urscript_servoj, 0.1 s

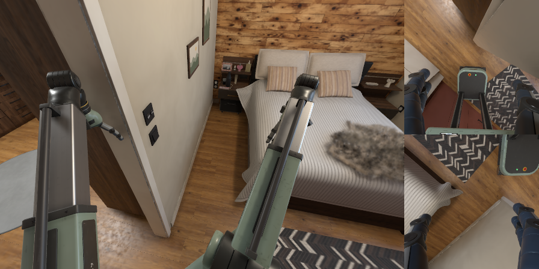R joints 63 114 165 3 -113 -154, 308 -638 1219, 4 0 -100, -2 100 0, 126, tips 0 -75 146, 12 74 147, -12 74 147. L joints -13 116 227 0 -115 103, 626 44 1260, 0 0 -100, 0 -100 0, 126, tips 0 75 145, 12 -74 147, -12 -74 147. Torso joints 715. Camera 41 -37 1696, 63 -42 -65, -55 -84 1
servoj([1.1042, 1.9852, 0.165, 0.0459, -1.9755, -2.6808]) # right
rq_move(0) # right
set_thumb([0.000, -0.075, 0.146]) # right
set_index([0.012, 0.074, 0.147]) # right
set_middle([-0.012, 0.074, 0.147]) # right
servoj([-0.2323, 2.0227, 0.227, -0.0049, -2.0148, 1.8011]) # left
rq_move(0) # left
set_thumb([0.000, 0.075, 0.145]) # left
set_index([0.012, -0.074, 0.147]) # left
set_middle([-0.012, -0.074, 0.147]) # left
set_torso([0.715])

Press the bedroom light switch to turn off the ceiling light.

servoj([1.0444, 1.9736, 0.136, 0.1864, -1.9120, -2.6410]) # right
